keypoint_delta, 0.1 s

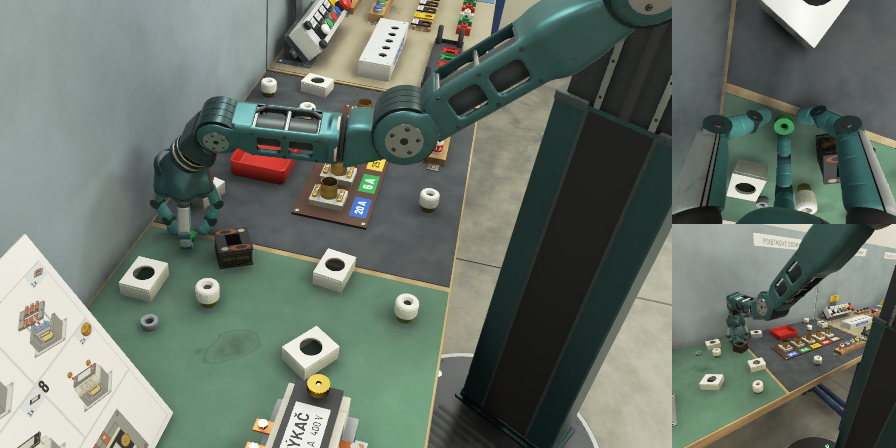R -194 734 869, -1 100 0, 92 1 -40, 35, tips 0 -26 153, 23 13 152, -22 13 152. Base. Camera 749, 5 62 78, 100 -8 0

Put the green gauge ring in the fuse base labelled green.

R500501500510500496492500504t500505500i493496500m507496500 B500500500
